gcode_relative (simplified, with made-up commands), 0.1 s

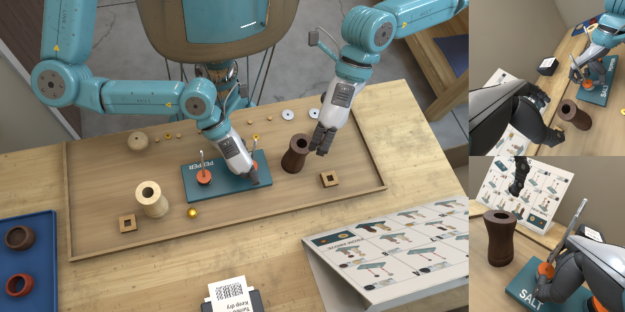R 447 -13 58, -1 38 -93, 100 9 3, 17, tips 18 25 106, 18 68 107, 6 45 63. L 445 127 175, 0 0 -100, -87 49 0, 63, tips 15 -8 124, 23 -86 126, 6 -86 125. Base. Camera 735 -155 819, -39 13 -91, 24 97 4

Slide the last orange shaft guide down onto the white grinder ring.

T1 G91 G1 X0.0 Y0.0 Z-0.4 A0.0 B0.0 C0.0 S1.9
T2 G91 G1 X0.0 Y-4.5 Z0.9 A0.0 B0.0 C0.0 S63.8
